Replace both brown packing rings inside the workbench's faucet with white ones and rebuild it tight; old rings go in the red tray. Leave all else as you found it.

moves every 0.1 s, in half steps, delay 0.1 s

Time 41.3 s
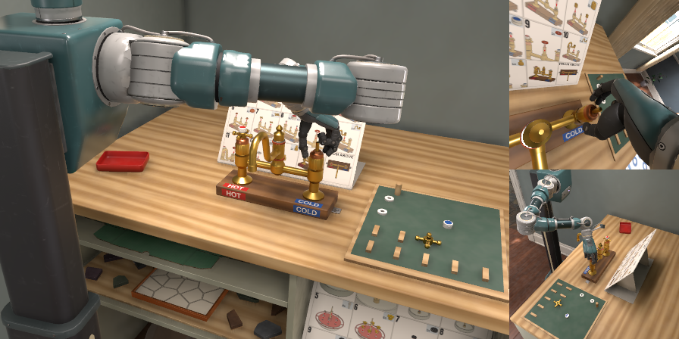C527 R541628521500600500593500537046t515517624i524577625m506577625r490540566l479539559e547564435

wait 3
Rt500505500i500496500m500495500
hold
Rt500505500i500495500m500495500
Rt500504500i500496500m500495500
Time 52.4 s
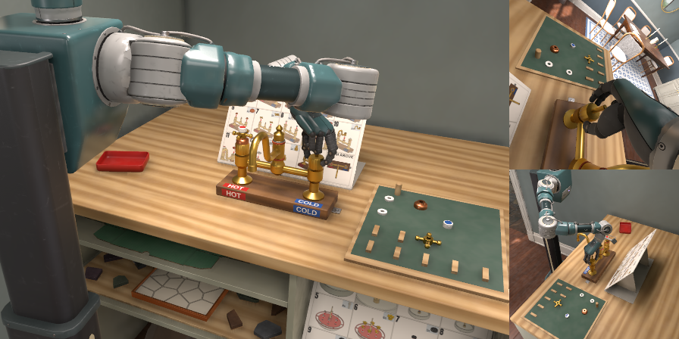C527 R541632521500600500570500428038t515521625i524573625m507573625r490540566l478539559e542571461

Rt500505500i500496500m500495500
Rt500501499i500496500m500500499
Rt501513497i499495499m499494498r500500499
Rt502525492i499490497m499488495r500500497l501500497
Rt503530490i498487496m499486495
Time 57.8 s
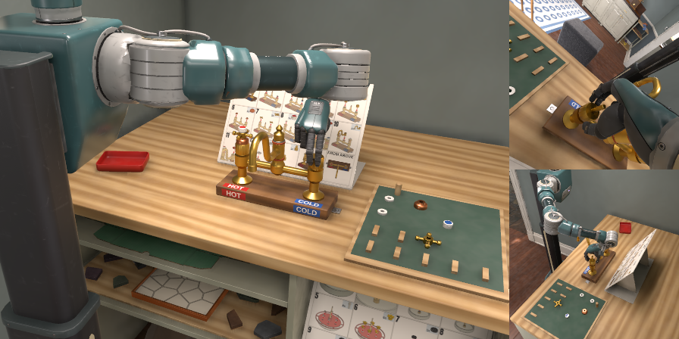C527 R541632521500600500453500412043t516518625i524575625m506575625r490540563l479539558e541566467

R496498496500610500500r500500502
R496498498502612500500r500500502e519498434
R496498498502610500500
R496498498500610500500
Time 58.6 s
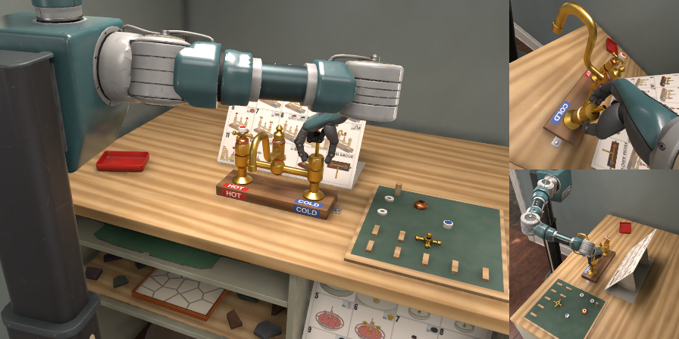C527 R541632521500600499414501552042t516518625i524575625m506575625r490540566l479539560e547563433

R496498498502594498500
R496498498502582498500
R496498500502572500500
R496500500500566500500
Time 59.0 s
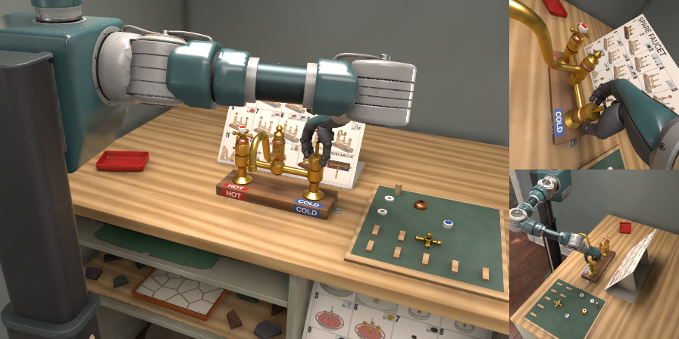C527 R541632520500600499458501591042t516518625i524575625m506575625r490540566l479539560e546560423

R494500499500564500500
R494498497500564498500
R496496500500564498500
R498498500500564498500
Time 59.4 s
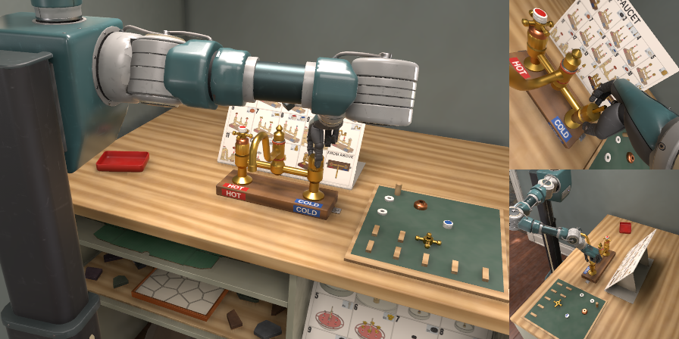C527 R541632520500600499510501600042t516518625i524575625m506575625r490540566l479539560e545559419

R498498500500572500500
R498498500502580498500
R498498502502588498500
R496498500500598498500e509518571
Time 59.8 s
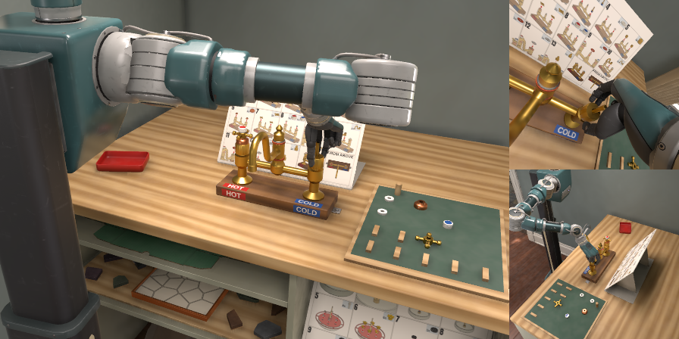C527 R541632520500600500560500580042t516518625i524575625m506575625r490540566l479539560e546561425

R498498500498606498500
R498496502498610498500
R496500498498612500500e493524604
R498498498498612500500
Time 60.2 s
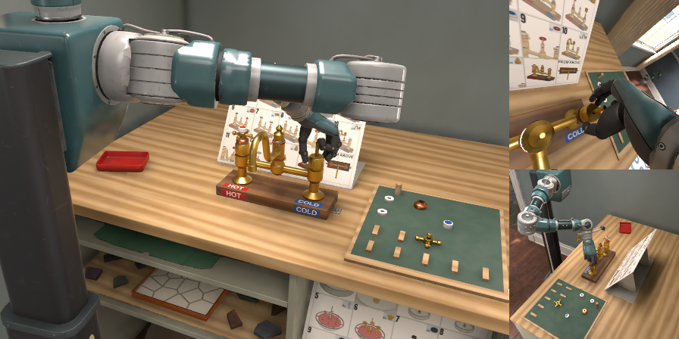C527 R541632521500600501599500515042t516518625i524575625m506575625r490540566l479539560e546566444

R498498498498610500500
R496500498496610500500
R496498498496594500500e481518564
R494498497498552500500
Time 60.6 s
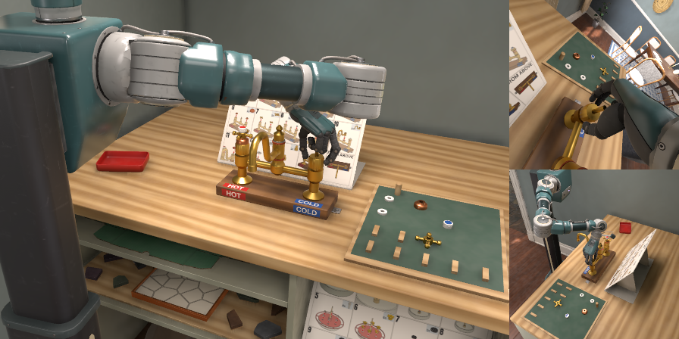C527 R541632521500600501579500439042t516518625i524575625m506575625r490540566l479539560e543571460

hold
hold
hold
Rt499505500i500495500m500495500
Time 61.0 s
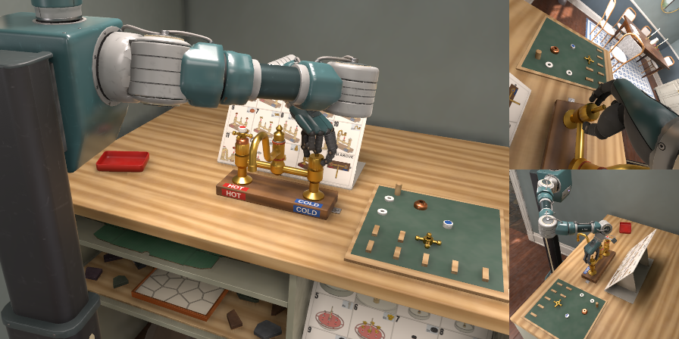C527 R541632520500600500570500429042t516518625i524575625m506575625r490540566l479539560e543571461

hold
Rt500505500i500495500m500495500
R498498498500502500500t500505500m500495500
Rt500501500i499499500m500499500
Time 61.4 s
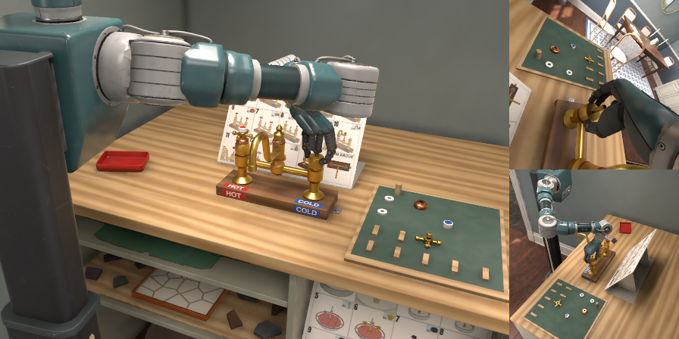C527 R541632521500600500570500429034t515522625i524571626m506571626r490540566l479539560e542571461

R496500500t501508498i499496499m500497498r500500499l500500499
Rt501513497i499494499m500495498r500500497l501500497
Rm500494498
R498498498500482500500i499493498m500493498r500500497
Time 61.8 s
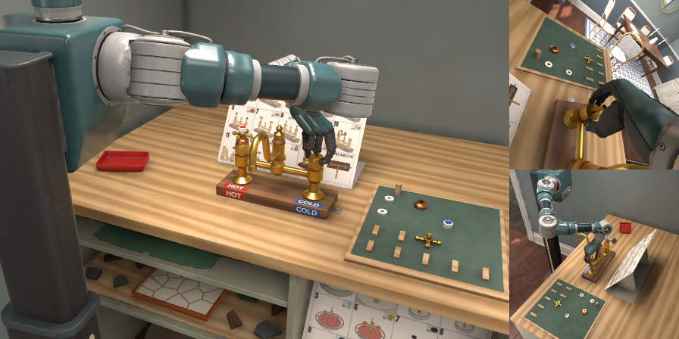C527 R541632521500600500570500428031t515524624i524570626m506570625r490540564l479539558e542571461

R498498498500442500500r500500497l501500497
R498498498500406502500
R496498498500392502500t501512497r500500497
R496498500502390500500t501513497i499493499r500501497l500500498
